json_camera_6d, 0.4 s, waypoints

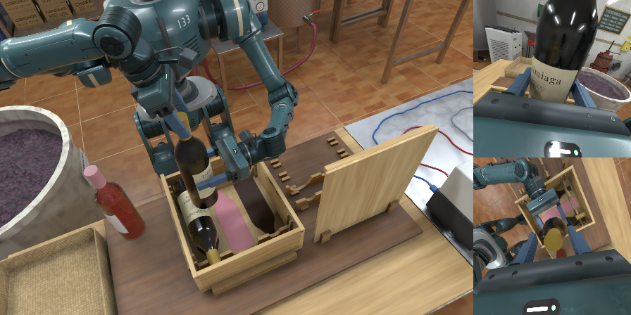R -109 -75 651, 36 57 74, 13 75 -65, 60. L -99 38 782, -91 37 -17, -39 -68 62, 74. Base. Camera 876, -9 -63 -77
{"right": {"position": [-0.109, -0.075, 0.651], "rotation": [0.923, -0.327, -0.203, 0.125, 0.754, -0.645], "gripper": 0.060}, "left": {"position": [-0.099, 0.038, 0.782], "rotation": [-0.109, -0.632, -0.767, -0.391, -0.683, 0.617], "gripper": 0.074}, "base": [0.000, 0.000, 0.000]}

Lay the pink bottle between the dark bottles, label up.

{"right": {"position": [-0.135, -0.104, 0.605], "rotation": [0.923, -0.327, -0.203, 0.125, 0.753, -0.646], "gripper": 0.060}, "left": {"position": [-0.094, 0.035, 0.781], "rotation": [-0.160, -0.574, -0.803, -0.461, -0.676, 0.575], "gripper": 0.064}, "base": [0.000, 0.000, 0.000]}
